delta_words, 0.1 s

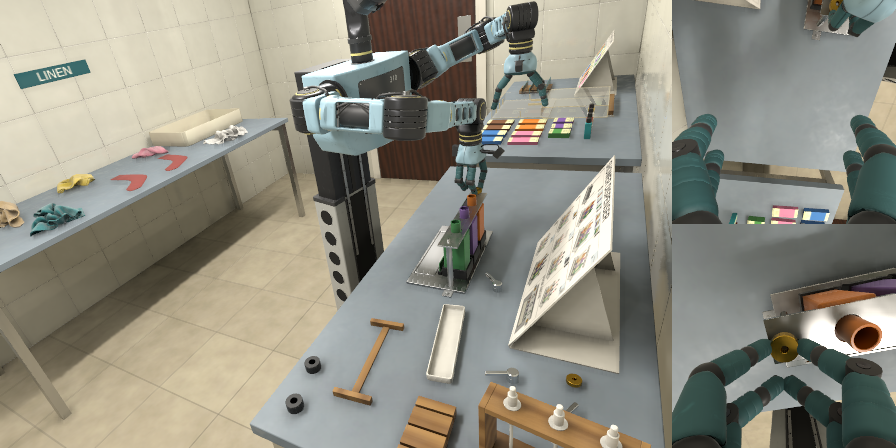R 305 534 1133, -1 100 0, -65 0 -76, 19, tips 19 -17 131, 19 18 131, -19 6 128, -19 -7 128. L 474 339 1237, 0 100 0, -92 0 40, 112, tips 19 66 131, 19 -67 131, -19 -66 131, -19 66 131. Base. Camera 686, -8 46 89, 99 17 0

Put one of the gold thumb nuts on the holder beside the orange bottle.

R right 10 away 6 cw 35 close 15t500504499i500492497m500504501r500496501 L right 0 close 1t500500500i500500500m500500500r500499500 B500500500
